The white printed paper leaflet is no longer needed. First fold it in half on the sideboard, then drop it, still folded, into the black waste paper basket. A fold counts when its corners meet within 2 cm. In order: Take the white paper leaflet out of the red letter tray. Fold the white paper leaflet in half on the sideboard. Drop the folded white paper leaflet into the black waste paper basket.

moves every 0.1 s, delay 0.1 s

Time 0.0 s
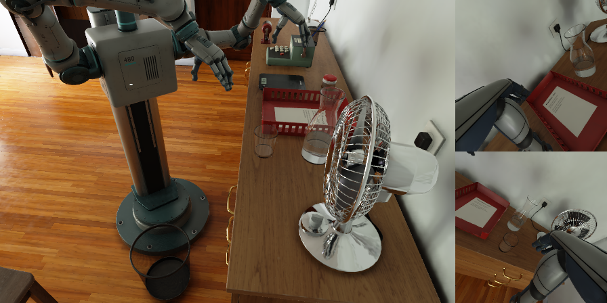C541 R491603449500600499593499463093t515490622i521603619m504605623r487605619l472601598e382544442 L559601523501600500407500536093t515510622i521397619m504395623r487394619l472398598e515618584

hold
L501501500503504499500
L502503501507510498500
L503505502513517496500
L505507503518523493500
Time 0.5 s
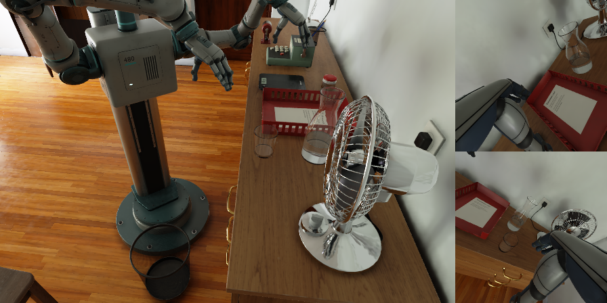C541 R491603449500600499593499463093t515490622i521603619m504605623r487605619l472601598e382544442 L560602524503600507411499546093t515510622i521397619m504395623r487394619l472398598e515618584

L507508504523531492500
L509509505528537491500
L512509504530540490500
L513507503531541490500
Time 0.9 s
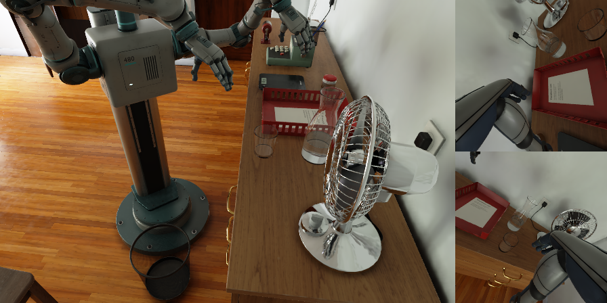C541 R491603449500600499593499463093t515490622i521603619m504605623r487605619l472601598e382544442 L564605527526589536441485580093t515510622i521397619m504395623r487394619l472398598e514616585

L514505502531542491500
L515505500531542491500
L517504498531542491500
L516504496531542491500e498492503
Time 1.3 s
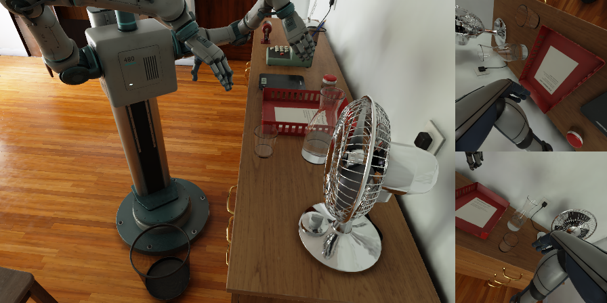C541 R491603449500600499593499463093t515490622i521603619m504605623r487605619l472601598e382544442 L572607527564563544491449586093t515510622i521397619m504395623r487394619l472398598e514614586

L516503493532542492500e498490504
L515503491532542492500
L514503488531542493500
L512504487530542493500
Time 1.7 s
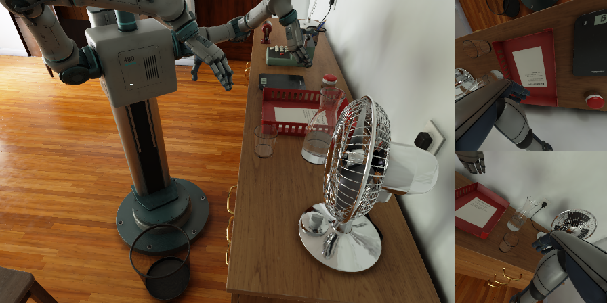C541 R491603449500600499593499463093t515490622i521603619m504605623r487605619l472601598e382544442 L580607523591537519526415546093t515510622i521397619m504395623r487394619l472398598e513610586

L511505485531543493500
L510506483532543493500
L508507482531542494500
L506509481532543494500
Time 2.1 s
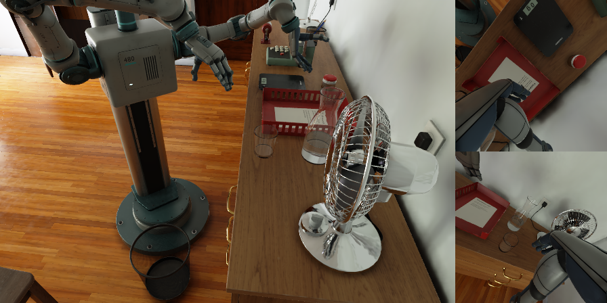C541 R491603449500600499593499463093t515490622i521603619m504605623r487605619l472601598e382544442 L585609515592530475526405484093t515510622i521397619m504395623r487394619l472398598e514608586

L503511481532543494500
L501512482532543495500
L499513483531543495500e500493499
L498515484531543495500e500492499
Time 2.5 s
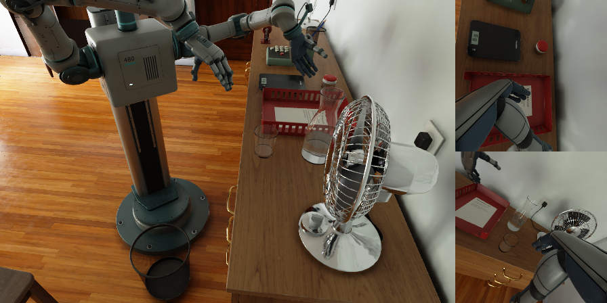C541 R491603449500600499593499463093t515490622i521603619m504605623r487605619l472601598e382544442 L585614506566545440492425434093t515510622i521397619m504395623r487394619l472398598e515606585

L496517486531542496500
L495518488531542496500
L494519490531543496500
L493521492531543496500
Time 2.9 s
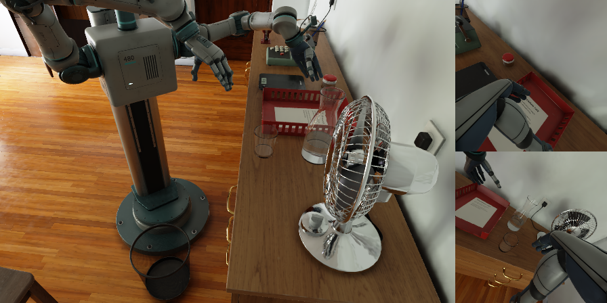C541 R491603449500600499593499463093t515490622i521603619m504605623r487605619l472601598e382543442 L582622500529572438442461428093t515510622i521397619m504395623r487394619l472398598e515603585

L493524494531542496500
L494526497529539496500
L495526500525534497500
L496527501522530498500
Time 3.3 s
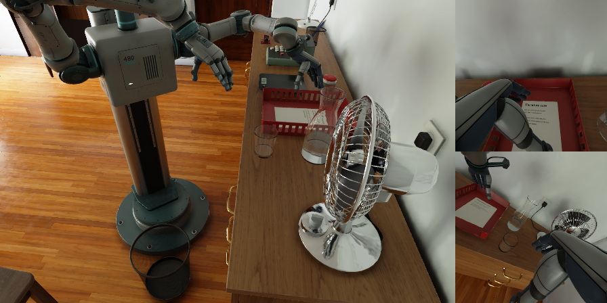C541 R491603449500600499593499463093t515490622i521603619m504605623r487605619l472601598e382543442 L578634499504594467407491464093t515510622i521397619m504395623r487394619l472398598e516602583

L497526502518525498500
L497527502515520499500
L498525502511515499500e500495498
L499524501508511499500
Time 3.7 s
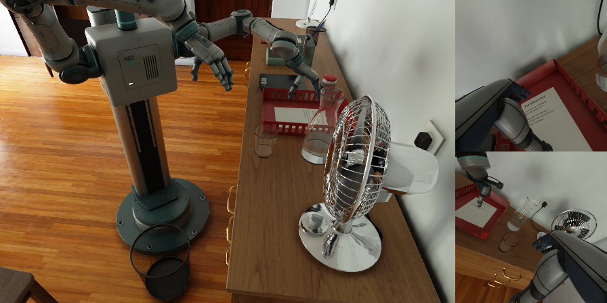C541 R491603449500600499593499463093t515490622i521603619m504605623r487605619l472601598e382544442 L577647500499600494400498500093t515510622i521397619m504395623r487394619l472398598e517601583

L499522501506507499500
L500520500503504500500
L500517500501502500500
L500514501
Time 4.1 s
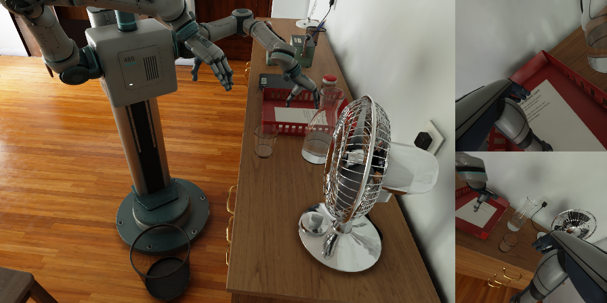C541 R491603449501600499593499463093t515490622i521603619m504605623r487605619l472601598e382544442 L577655501499600500400499507093t515510622i521397619m504395623r487394619l472398598e517601583

L500511501
L500508500
hold
L500502500
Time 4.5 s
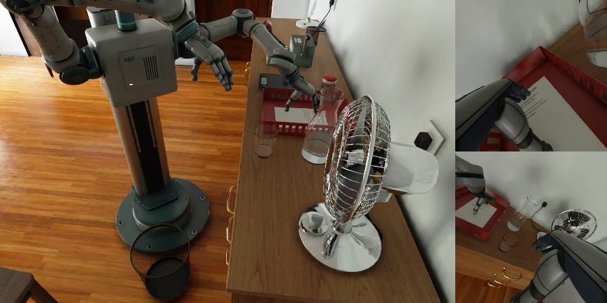C541 R491603449500600499593499463093t515490622i521603619m504605623r487605619l472601598e382544442 L577659501499600500400499507093t515510622i521397619m504395623r487394619l472398598e517601582

hold
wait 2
L500501500
L501503500
L501505500
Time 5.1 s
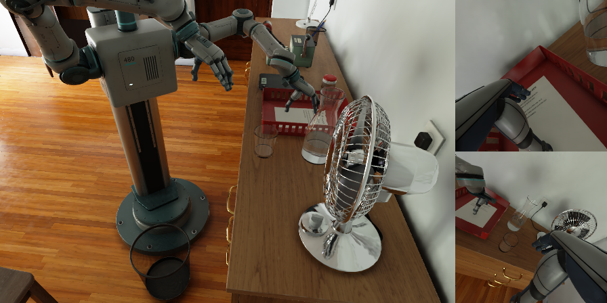C541 R491603449500600499593499463093t515490622i521603619m504605623r487605619l472601598e382544442 L577659501499600500400499507093t515510622i521397619m504395623r487394619l472398598e517601582

L501505500
L500505501
L500505501
L500505500
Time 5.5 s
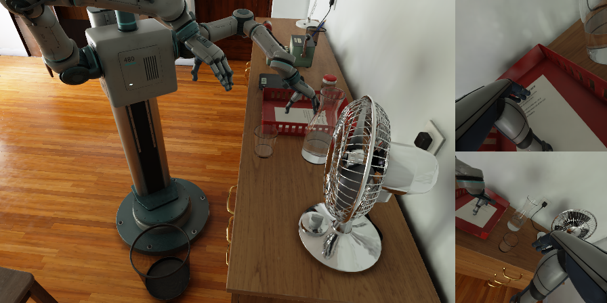C541 R491603449500600499593499463093t515490622i521603619m504605623r487605619l472601598e382544442 L577661501499600500400499507093t515510622i521397619m504395623r487394619l472398598e517601582

L501505500
L501506500
L500505500
L499505500
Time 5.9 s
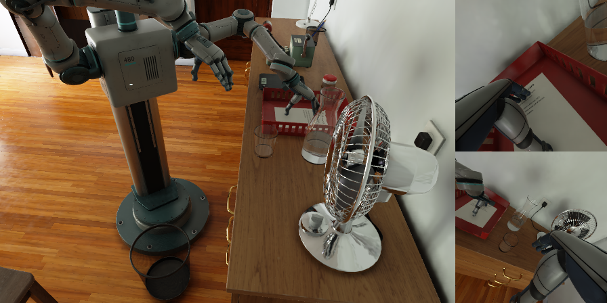C541 R491603449500600499593499463093t515490622i521603619m504605623r487605619l472601598e382544442 L577664501499600500400499507093t515510622i521397619m504395623r487394619l472398598e518602582

L499505500
L500506500
L501506500
L500500500
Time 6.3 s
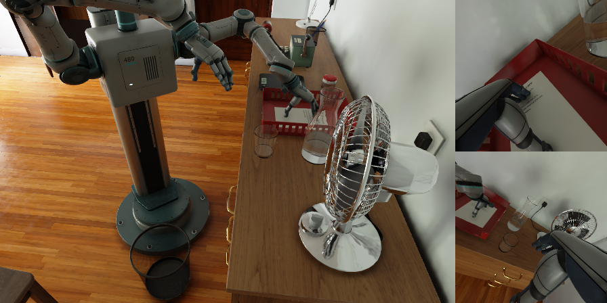C541 R491603449500600499593499463093t515490622i521603619m504605623r487605619l472601598e382544442 L577666501499600500400499507093t515510622i521397619m504395623r487394619l472398598e518602582

hold
hold
hold
hold
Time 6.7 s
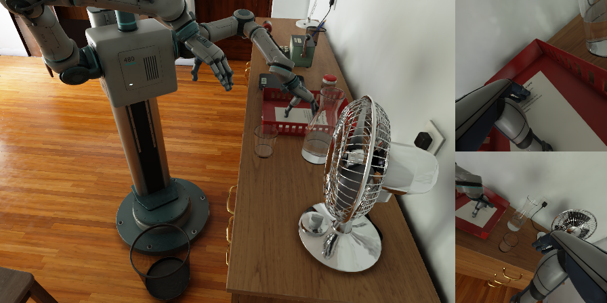C541 R491603449500600499593499463093t515490622i521603619m504605623r487605619l472601598e382544442 L577666501499600500400499507093t515510622i521397619m504395623r487394619l472398598e518602582

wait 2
L500502500
L500504500
L500504500
hold
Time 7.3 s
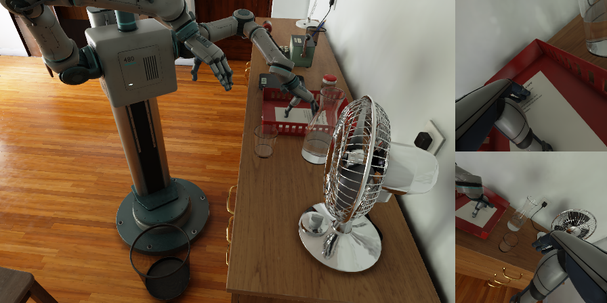C541 R490603449501600499593499463093t515490622i521603619m504605623r487605619l472601598e382544442 L577666501500600500400500507093t515510622i521397619m504395623r487394619l472398598e518602582

hold
L500504500501500500500
hold
L500504500500500500500
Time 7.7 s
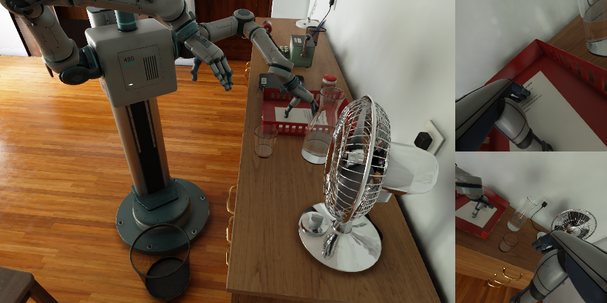C541 R490603449501600499593499463093t515490622i521603619m504605623r487605619l472601598e382544442 L577666501501600500400501507093t515510622i521397619m504395623r487394619l472398598e518602582

hold
hold
Lt500492500i500506502m500507500r500498499l500505503
Lt499486501i500514504m500515502r499502500l498508504
Lt498484502i500514503r499510503l497509505
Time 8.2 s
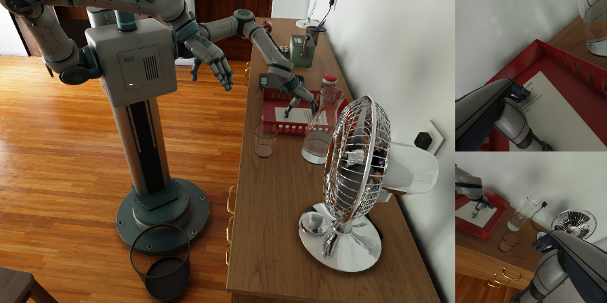C541 R490603449501600499593499463093t515490622i521603619m504605623r487605619l472601598e382544442 L577666501501600500400501507093t515510622i521397619m504395623r487394619l472399599e518602582

Lt499486503i500515503m500515501r499513503l498508504
Lt499486502i500512501m500515500r500512503l499506502
Lt498486501i500511500m500515499l501507503
Lt497490501i500506500m500514499r500506500l502507502
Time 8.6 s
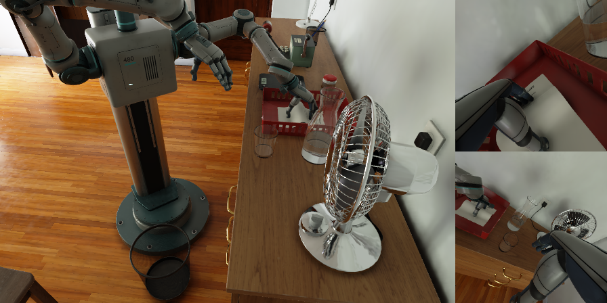C541 R490603449501600499593499463093t515490622i521603619m504605623r487605619l472601598e382544442 L577666501501600500400501507071t513500624i521416623m504411624r486406622l469410604e518602582

Lt496491501i500506500
Ll502506502
Lr500505500l501506501
Lt498493500r501505500l501506501
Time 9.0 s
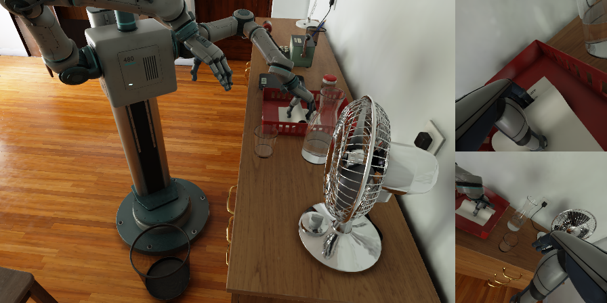C541 R490603449501600499593499463093t515490622i521603619m504605623r487605619l472601598e382544442 L577666501500600500400500507057t511496624i521424623m504424623r487412622l471417606e518602581

Lt499494500r501505499
Lt501494500r500504499
Lt503495501r500504499l501502500
Lt504495501r500505499
L501505501t504481498i500508500m500511500r500500498l500510501
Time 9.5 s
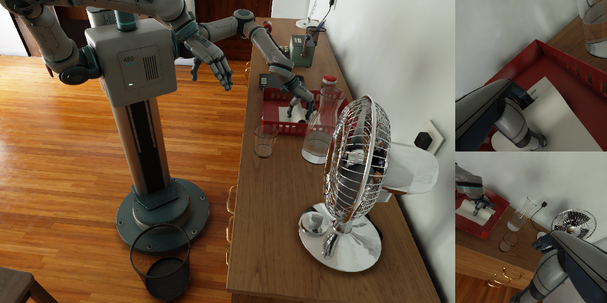C541 R490603449501600499593499463093t515490622i521603619m504605623r487605619l472601598e382544442 L577666501500600500400500507055t511495624i521425623m504425623r487419621l473424607e518602581

L501503501t504479498r500510498
L501501501i500509500m500506500r500514499
L501498501t502487498m500503499r500512500
L501495500t501495499i500504500m500501500l500502500
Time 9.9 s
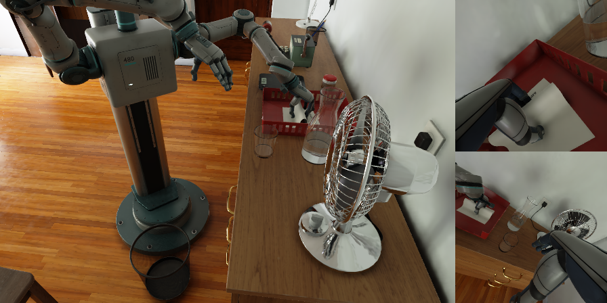C541 R490603449500600499593499463093t515490622i521603619m504605623r487605619l472601598e382544442 L577666501500600500400500507030t514479623i521433623m504434623r487428619l472432608e518602582

L500493500t501494498i500507499m500505499r500510500l500508500
L500494500t501488496i499510498m501506499r500510500
L500494500t501483494i499512497m501508498r500509500l500507500
L500495500t501487496r500506500l500505499
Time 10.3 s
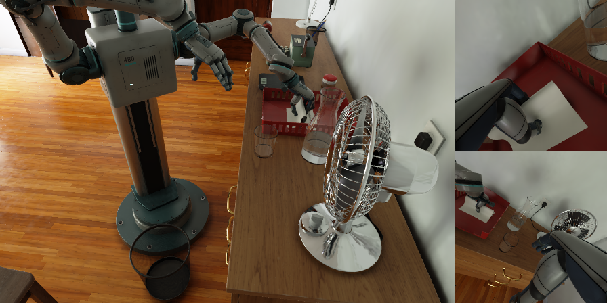C541 R491603449500600499593499463093t515490622i521603619m504605623r487605619l472601598e382544442 L577663501501600500400501507012t516467620i521442622m504439622r487441620l472440608e517602582

L500495500t500495500m500504500r500505500l500504499
L500493500t500502502i500501500l500504499
L500492500t499504502r501503500l500503500
L500489500m500502501r501504500l500504500
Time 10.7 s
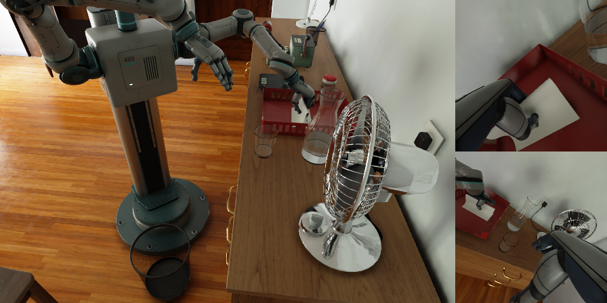C541 R491603449500600499593499463093t515490622i521603619m504605623r487605619l472601598e382544442 L577661501501600500400501507001t516461619i520446621m504444621r487446620l472444607e517602582

L500484500t499503502i501501500r500504500
L500478500l500503499
L500470500m500502500r500503499l500502499
L500466500
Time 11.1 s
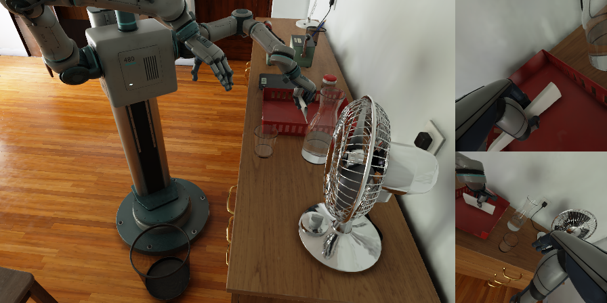C541 R491603449500600499593499463093t515490622i521603619m504605623r487605619l472601598e382544442 L577652501501600500400501507003t515465621i521448620m504446622r487451620l472449606e517601583

L500464500i500501500m500502500l500501500
L500470500
L500477500
L500487499
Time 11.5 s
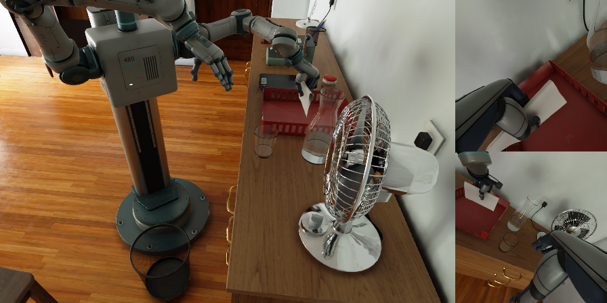C541 R491603449500600499593499463093t515490622i521603619m504605623r487605619l472601598e382544442 L577639501501600500400501507002t515465621i521448620m504448622r488452619l472450606e517601583

L500495499
hold
hold
hold
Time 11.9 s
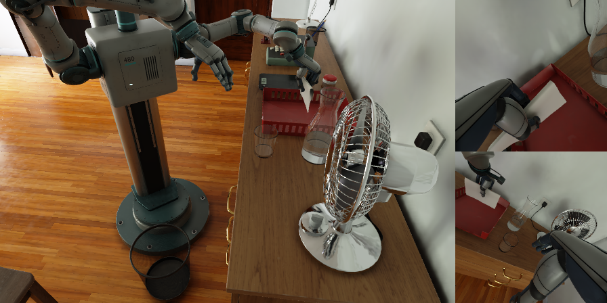C541 R491603449500600499593499463093t515490622i521603619m504605623r487605619l472601598e382544442 L577636501501600500400501507002t515465621i521448620m504448622r488452619l472450606e517601582

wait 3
R487500492500502500500e488505490 L489495490499502498500
R474500483500504500500e474507486 L477489480498505495500i500499500m500499500r500498501l500498501
R462499475500506500500e464511483 L467484471497507492500t500499500i500496501m500496500r500493501l499494501
R457499473500507500500e459514484 L462482467496507490500i500493502m500494501r500492501l500493501
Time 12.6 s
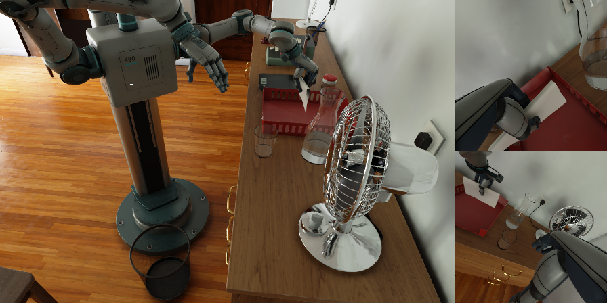C541 R485603446500600499592499461093t515490622i521603619m504605623r487605619l472601598e376546439 L573634497504600499401504510002t515465621i521448620m504448622r488452619l472450606e518601582

R456500472500507500500e456518484 L461481465496508490500r500491500l500491501
R457500472500506501500e457520487 L462483465496509491500t500499500m500497500
R457500472500506501500e458524488 L464485462496509491500
R456500472500507501500e459527491 L466487460496508490500l500498500
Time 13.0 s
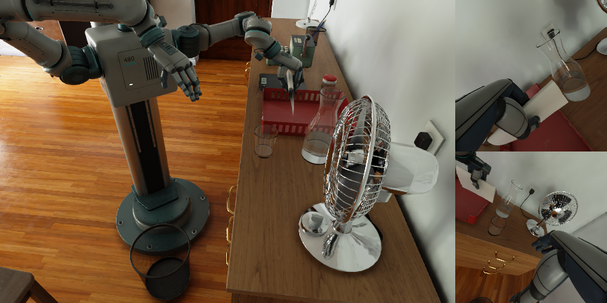C541 R467603434501600499588499452093t515490622i521603619m504605623r487605619l472601598e358553432 L557626482518598492404520522007t515464621i521442622m504442623r488442620l472441608e522602577

R456500471500507501500e461531493 L469490457496508490500
R456500471500507501500e462533496 L472493453496509490500
R456500471500507501500e464535497 L476497451496509490500
R456500471500507501500e467536500 L479500450496509490500e513514451
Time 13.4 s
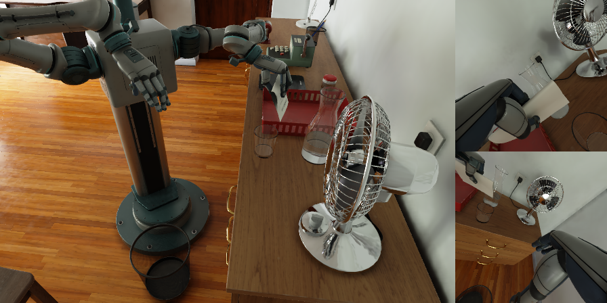C541 R448603422501600500582499443093t515490622i521603619m504605623r487605619l472601598e340567429 L544621463532593483412536532007t515464621i521441622m504442623r488441620l472439608e530606560

R457499472500507501500e471537502 L482501449496508491500e508515451
R458499472500507501500e474536504 L483502448496508491500e505514452
R463500475500506501500e479528506 L483502448496508490500e502511453
R472500482500504501500e484516509 L483504449496509490500e498512458
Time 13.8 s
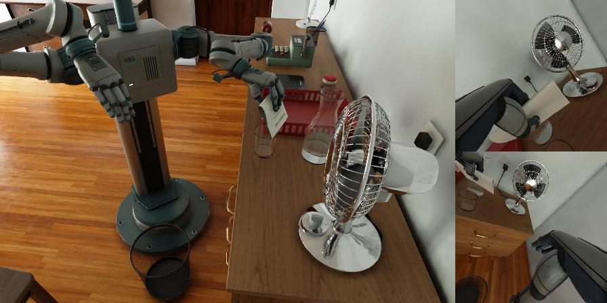C541 R427603408501600500575500434093t515490622i521603619m504605623r487605619l472601598e325586431 L535621437543586472424551541007t515464621i521441622m504442623r488441620l472439608e535613534

R484499490e491506507 L484509450495509490500e495514462
Re497500503 L486517453495508490500e493516467
L489530459497505494500e492519472
L493541468e490521476
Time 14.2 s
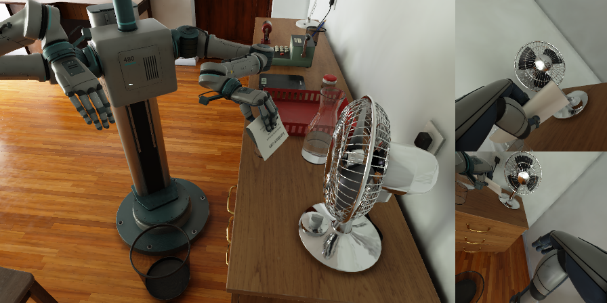C541 R421603405500600500573500432093t515490622i521603619m504605623r487605619l472602598e322587432 L530624418550578463437563546007t515464621i521441622m504442623r488441620l472439608e533617521

L495546476e491520483
L496544483e491518487
L497538490e493517494
L497531496
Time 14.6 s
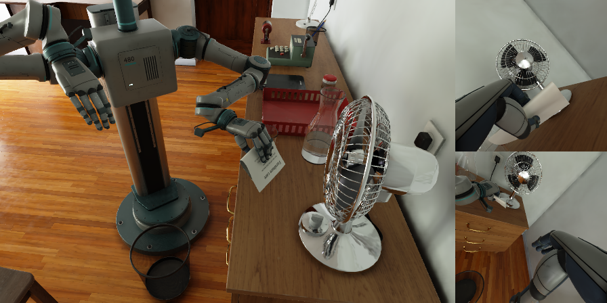C541 R421603405500600500573500432093t515490622i521603619m504605623r487605619l472602598e323587432 L527644405551577462438564546007t515464621i521441622m504442623r488441620l472439608e528627512

L497527501
L495524503
L494522505
L493518506
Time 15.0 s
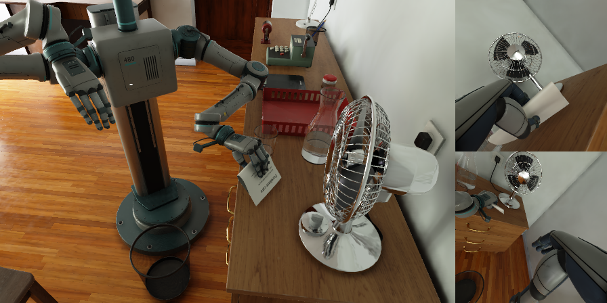C541 R421603405500600500573500432093t515490622i521603619m504605623r487605619l472601598e323587432 L525654406551577462438564546007t515464621i521441622m504442623r488441620l472439608e527630512

L493515506e498508503
L492514507
L491514507
L491512506
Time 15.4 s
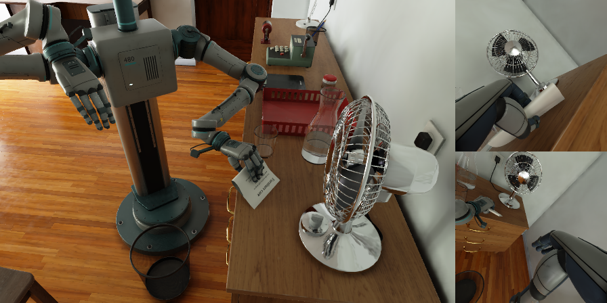C541 R421603405500600500573500432093t515490622i521603619m504605623r487605619l472601598e323587432 L522662408551577461438564546007t515464621i521441622m504442623r488441620l472439608e526633513

L494507504
hold
hold
hold
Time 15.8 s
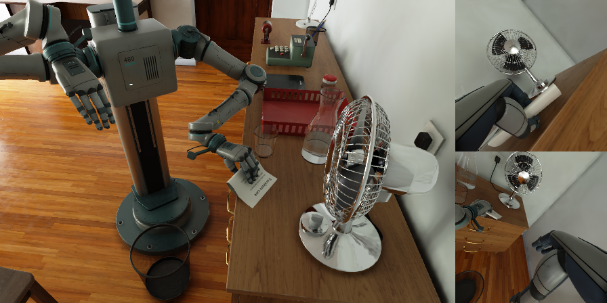C541 R421603405500600500573500432093t515490622i521603619m504605623r487605619l472602598e323587432 L520665410551577461438564546007t515464621i521441622m504442623r488441620l472439608e526634513

L499499501504500505500t500512500i500487501m500488500r500490499l500491500
L498498502507500509500t500524500i500477501m500479500r500477500l500481499
L497497503509500511500t500526501i500477501m500480500l500477497
L496498503510500512500t499523501i500484499m500485500l500484497e501497500
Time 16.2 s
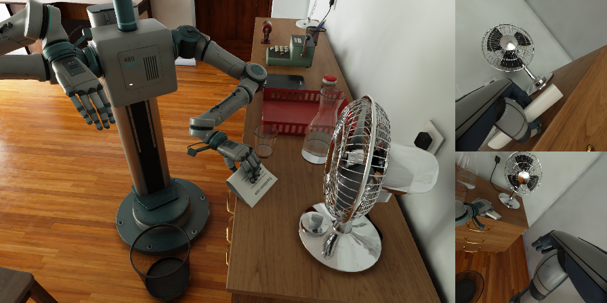C541 R421603405500600500573500432093t515490622i521603619m504605623r487605619l472602598e323587432 L519664411544583467433555550032t516474621i521426624m504427623r488427620l472426608e526633513

R500500500500501500500 L495500503510500513500t499520500m500491500r500492499l500491498
L495501503510501513500t499517499
L496501502510501512500t499516499
L497499502509500512500t500503500
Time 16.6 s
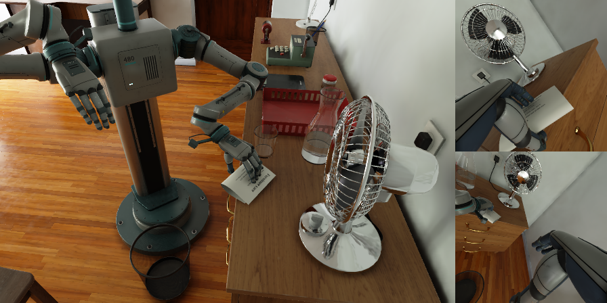C541 R421603405500600500573500431093t515490622i521603619m504605623r487605619l472602598e322587432 L517664413525595481424531557066t515497621i521415623m504416623r488415619l472413605e527630513

R500500500 L497497502509500512500t500500501i500504500m500501500r500503500l500503501
L497496502509500511500t501492502i499507501m500503500r500507500l500507502
L496497503507500509500t501485500i499511500m500505499l500507502
L496497503505500507500t501481499i499512500m500507499r500506500l500506501
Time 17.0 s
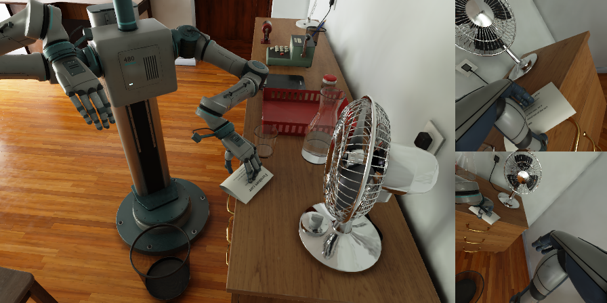C541 R421603405500600500573500431093t515490622i521603619m504605623r487605619l472602598e322587432 L515663414510599492421513560060t515494622i521419623m504417623r488419619l472418606e527628511

L496496503t500499499i500494499m500497500r500494500l500494499
L496495503501500501500t499506500i501490500
L496495504e500501500
L497493504500500499500
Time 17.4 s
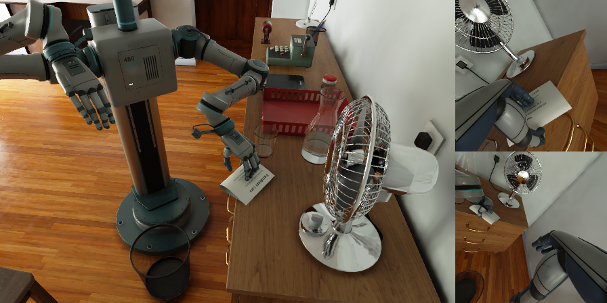C541 R421603405500600500573500431093t515490622i521603619m504605623r487605619l472602598e322587432 L513662415506600496420507560056t515488622i521417623m504416623r487416619l472414605e528627511

L500488506497500496500i500499500
L503482509494500492500
L504479510492500490500
L505480510493500491500
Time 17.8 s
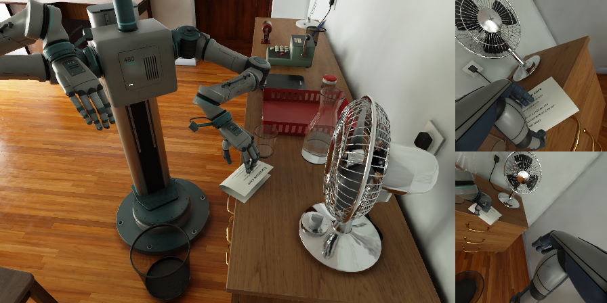C541 R421603405500600500573500431093t515490622i521603619m504605623r487605619l472602598e323587432 L513656418514598490421517559060t515490622i521415623m504415623r487415619l472413605e529625513

L504488506496500494500
hold
L500500500
L500500500500500500500
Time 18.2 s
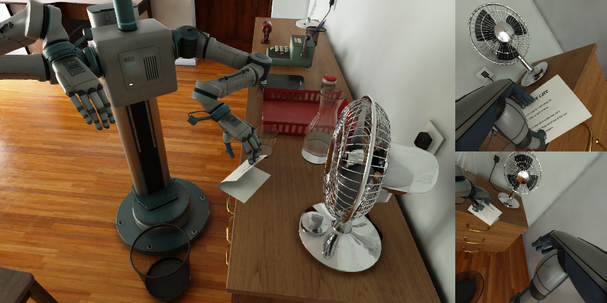C541 R421603405500600500573500431093t515490622i521603619m504605623r487605619l472601598e323587432 L515651420521597485423526558060t515490622i521415623m504415623r487415619l472413605e531622516

hold
hold
hold
hold
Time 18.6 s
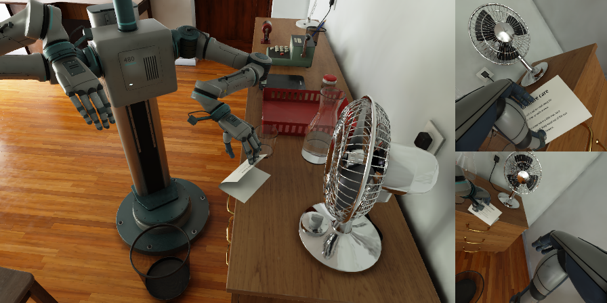C541 R421603405500600500573500431093t515490622i521603619m504605623r487605619l472601598e323587432 L515651420521597484423526558060t515490622i521415623m504415623r487415619l472413605e531622516

hold
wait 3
L505503499501501501500t500504500i500496500m500496500r500496500l500497499
L509505499502502503500
L512506499502503504500l500497499
